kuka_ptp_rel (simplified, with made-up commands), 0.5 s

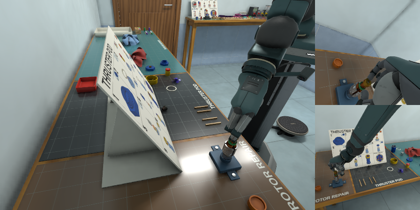R joints 1 39 105 -7 0, 674 5 94, 8 -1 -100, 100 -1 8, 14, tips 18 30 106, 18 74 111, 7 44 74. Torso joints 661. Base. Camera 1002 28 370, -63 -50 -59, -63 77 2

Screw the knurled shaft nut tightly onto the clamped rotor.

PTP_REL {A1 0.09, A2 -0.17, A3 0.11, A4 0.15, A5 0.15}
GRIP(0.2)
SET_index({index_x 2.1, index_y -3.7, index_z -5.5})
